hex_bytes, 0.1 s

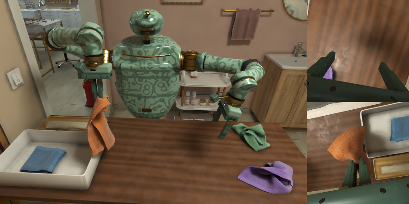R -204 360 647, 0 100 -9, -100 0 2, 7. L 266 506 647, -26 97 2, 5 -1 100, 100. Base. Camera 686, 0 51 86, 100 0 0

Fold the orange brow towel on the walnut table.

7F07DE8B88127BC80BF49800800800800800800181800800800
